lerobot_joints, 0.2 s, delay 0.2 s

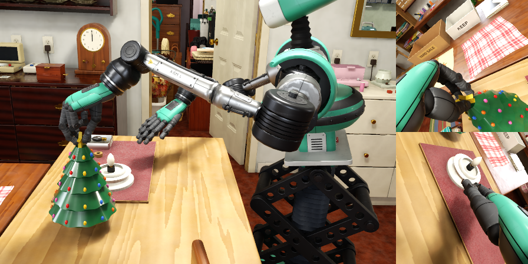R joints 67 18 -66 110 44 -79 22, 451 100 83, 6 -5 -100, 58 81 -1, 29, tips 56 104 74, 27 144 97, 4 153 102, -18 145 97, -40 123 85. L joints 107 93 -82 108 63 -72 46, 513 510 233, 11 7 -99, -86 -49 -13, 1, tips 14 -37 124, 28 -51 125, 6 -56 126, -10 -43 56, -22 -41 51. Torso joints 194. Base. Camera 56 1198 545, 25 -91 -34, -96 -28 4
{"right_j1.pos": 66.6, "right_j2.pos": 17.9, "right_j3.pos": -65.6, "right_j4.pos": 109.6, "right_j5.pos": 43.7, "right_j6.pos": -78.7, "right_j7.pos": 21.7, "right_grip.pos": 31, "right_thumb_x.pos": 55.6, "right_thumb_y.pos": 104.3, "right_thumb_z.pos": 73.9, "right_index_x.pos": 26.8, "right_index_y.pos": 143.9, "right_index_z.pos": 96.8, "right_middle_x.pos": 4.4, "right_middle_y.pos": 153.5, "right_middle_z.pos": 102.0, "right_ring_x.pos": -17.6, "right_ring_y.pos": 144.6, "right_ring_z.pos": 97.1, "right_little_x.pos": -40.0, "right_little_y.pos": 122.7, "right_little_z.pos": 84.6, "left_j1.pos": 107.0, "left_j2.pos": 92.6, "left_j3.pos": -81.8, "left_j4.pos": 107.6, "left_j5.pos": 62.6, "left_j6.pos": -72.1, "left_j7.pos": 45.9, "left_grip.pos": 1, "left_thumb_x.pos": 14.0, "left_thumb_y.pos": -37.4, "left_thumb_z.pos": 124.3, "left_index_x.pos": 28.4, "left_index_y.pos": -51.4, "left_index_z.pos": 124.8, "left_middle_x.pos": 5.7, "left_middle_y.pos": -56.1, "left_middle_z.pos": 125.6, "left_ring_x.pos": -10.1, "left_ring_y.pos": -43.1, "left_ring_z.pos": 55.7, "left_little_x.pos": -21.9, "left_little_y.pos": -41.5, "left_little_z.pos": 50.7, "t1.pos": 194.1, "forward.pos": 0.0, "left.pos": 0.0, "turn_left.pos": 0.0}

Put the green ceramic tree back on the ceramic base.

{"right_j1.pos": 66.5, "right_j2.pos": 18.0, "right_j3.pos": -65.5, "right_j4.pos": 109.8, "right_j5.pos": 43.6, "right_j6.pos": -78.6, "right_j7.pos": 21.7, "right_grip.pos": 31, "right_thumb_x.pos": 55.5, "right_thumb_y.pos": 104.3, "right_thumb_z.pos": 73.9, "right_index_x.pos": 26.8, "right_index_y.pos": 144.2, "right_index_z.pos": 97.1, "right_middle_x.pos": 4.6, "right_middle_y.pos": 153.3, "right_middle_z.pos": 102.5, "right_ring_x.pos": -17.7, "right_ring_y.pos": 144.6, "right_ring_z.pos": 97.1, "right_little_x.pos": -40.5, "right_little_y.pos": 123.5, "right_little_z.pos": 84.3, "left_j1.pos": 110.1, "left_j2.pos": 85.4, "left_j3.pos": -76.1, "left_j4.pos": 107.3, "left_j5.pos": 63.4, "left_j6.pos": -83.5, "left_j7.pos": 48.1, "left_grip.pos": 0, "left_thumb_x.pos": 23.4, "left_thumb_y.pos": -73.4, "left_thumb_z.pos": 105.2, "left_index_x.pos": 19.3, "left_index_y.pos": -36.0, "left_index_z.pos": 117.3, "left_middle_x.pos": 4.6, "left_middle_y.pos": -38.3, "left_middle_z.pos": 115.5, "left_ring_x.pos": -10.4, "left_ring_y.pos": -42.5, "left_ring_z.pos": 56.0, "left_little_x.pos": -21.5, "left_little_y.pos": -41.5, "left_little_z.pos": 50.7, "t1.pos": 194.3, "forward.pos": 0.0, "left.pos": 0.1, "turn_left.pos": 0.0}
